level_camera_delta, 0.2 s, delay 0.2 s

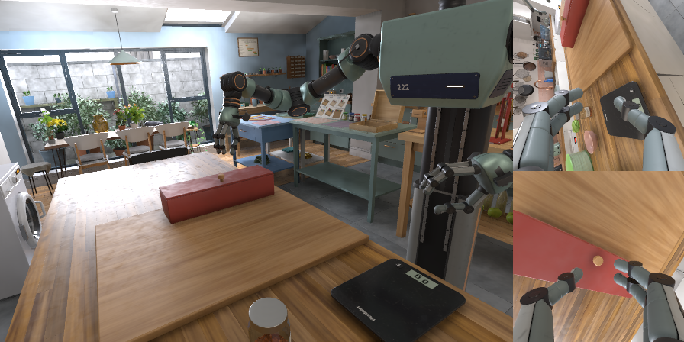R -119 240 975, -16 95 -27, -49 -31 -81, 44, tips 0 -31 145, 12 30 146, -12 30 146. L 375 278 578, -83 52 20, 53 85 -2, 44, tips 0 31 146, 12 -30 147, -12 -30 147. Base. Camera 463, -2 31 95, 100 6 0

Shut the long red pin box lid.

R501500502500500500499t500500500i500500500m500500500 L500500501500500500500t500500500i500500500m500500500 B500500500
